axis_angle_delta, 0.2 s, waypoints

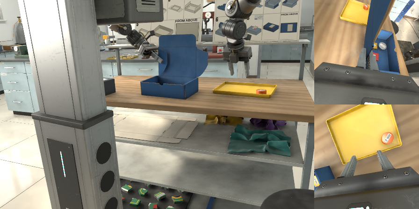R 576 -300 106, 39 -5 -92, -13 -99 0, 58. L 595 108 149, -6 -82 -56, -100 4 4, 6. Base. Camera -595 -582 331, 81 50 -29, 51 -86 -5

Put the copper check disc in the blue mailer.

right position: 2.3 -5.7 -1.1; rotation: 0.00 0.01 -1.00 2.0
left position: 0.0 0.0 -0.1; rotation: 0.98 -0.13 0.15 0.2; gripper: 0.0
base: 0.0 0.0 0.0
